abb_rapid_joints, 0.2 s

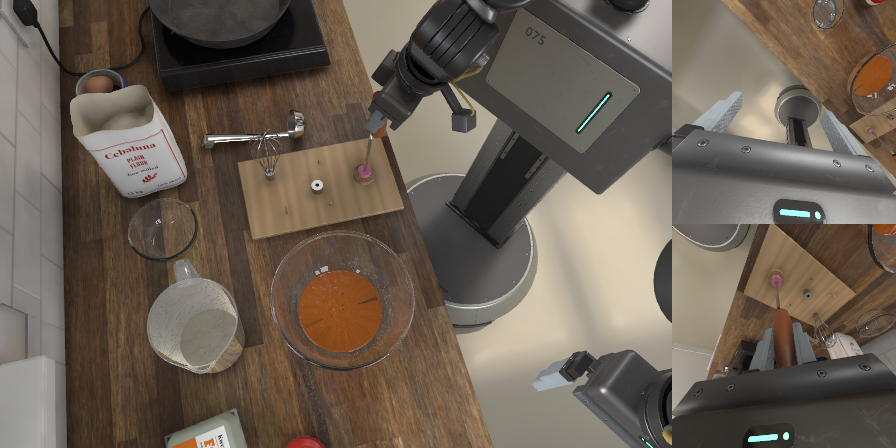R joints 151 6 -115 120 -69 45 86, 392 -143 204, 9 -32 -94, 97 25 1, 25. L joints 145 12 -147 67 -84 63 120, 558 297 292, 0 0 -100, 0 -100 0, 110. Torso joints 654. Base. Camera 765 116 800, -31 -27 -91, -72 70 4
T_ROB_R: MoveAbsJ [150.6,6.5,-114.9,120.0,-69.2,44.9,85.6], vmax, fine, tool0;
T_ROB_R: g_MoveTo 24.7;
T_ROB_L: MoveAbsJ [144.9,12.0,-146.7,67.4,-83.8,62.6,120.1], vmax, fine, tool0;
T_ROB_L: g_MoveTo 110.0;
Set_torso [653.7];
Set_base [0.0,0.0,0.0];

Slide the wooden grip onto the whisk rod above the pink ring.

T_ROB_R: MoveAbsJ [149.6,6.6,-114.1,121.6,-68.2,44.3,88.1], vmax, fine, tool0;
T_ROB_R: g_MoveTo 0.0;
Set_base [-0.1,0.0,0.0];
